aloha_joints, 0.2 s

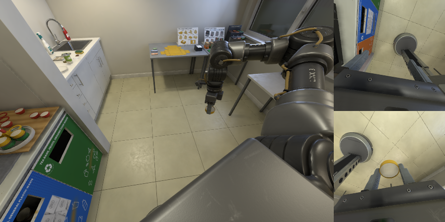R joints 124 66 -131 116 -84 10 -76, 388 -492 1123, -11 -6 -99, 50 -87 0, 51. L joints 155 50 -123 136 -77 41 149, 349 329 1321, 0 0 -100, -34 -94 0, 110. Torso joints 888. Base. Head -32 46. Camera 117 -45 1586, 59 -37 -72, -53 -85 0
[2.699, 0.867, -2.138, 2.365, -1.337, 0.722, 2.600, 1.00, 2.170, 1.158, -2.279, 2.020, -1.460, 0.171, -1.319, 0.46, 0.888, 0.000, 0.000, 0.000, -0.557, 0.803]

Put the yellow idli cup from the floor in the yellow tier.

[2.696, 0.870, -2.143, 2.359, -1.341, 0.719, 2.588, 1.00, 2.166, 1.148, -2.277, 2.016, -1.458, 0.175, -1.315, 0.43, 0.888, 0.042, 0.002, 0.098, -0.557, 0.803]
